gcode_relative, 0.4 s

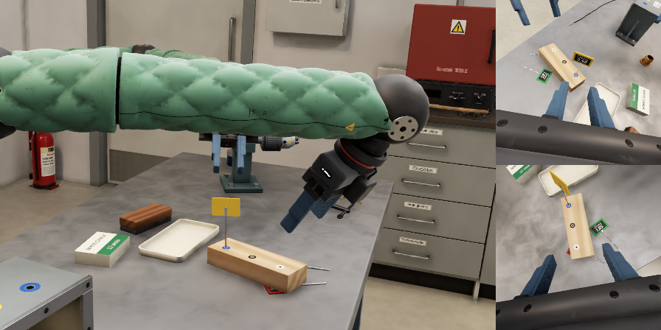R 963 88 122, -52 18 -84, 33 94 0, 72. L 791 223 142, 29 -76 -59, -93 -36 0, 30. Camera 1117 -690 410, -29 92 -26, 95 32 5

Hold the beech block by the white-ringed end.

M2
